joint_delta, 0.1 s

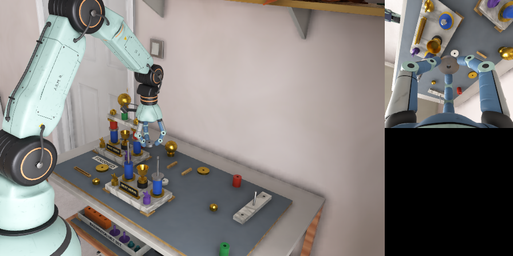R joints -4 17 109 -1 46 5, 443 30 205, 1 -1 -100, 100 -1 1, 38, tips 0 -26 146, 23 14 147, -24 13 147. Torso joints 278. Base. Camera -351 -727 754, 74 53 -41, 60 -80 6

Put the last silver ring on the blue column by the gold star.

R446455534494515557485t500505498i493495497m507496498 B500500500
